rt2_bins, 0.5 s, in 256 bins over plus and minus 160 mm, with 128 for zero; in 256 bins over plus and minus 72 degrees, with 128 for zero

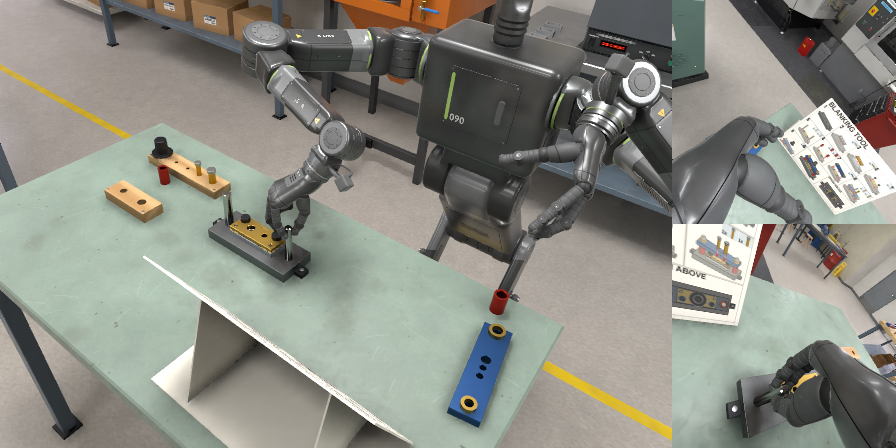R 455 -198 104, 3 -1 -100, 77 -64 3, 7, tips 15 33 124, 24 55 126, 6 55 126, -10 43 56, -22 42 51. L 405 215 370, 57 -68 -47, -55 -73 40, 96, tips 15 12 123, 21 -106 124, 4 -106 125, -13 -107 122, -28 -104 102. Base. Camera 1087 369 816, -63 -45 -63, -61 79 5

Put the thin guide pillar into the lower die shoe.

0 128 128 136 128 128 128 231 128 114 132 130 135 131 128 136 131 128 128 128 128 128 128 128 128 128 128 128 128 0 128 128 128 128 128 128 128 128 128 128 128 128 128 128 128 128 128 128
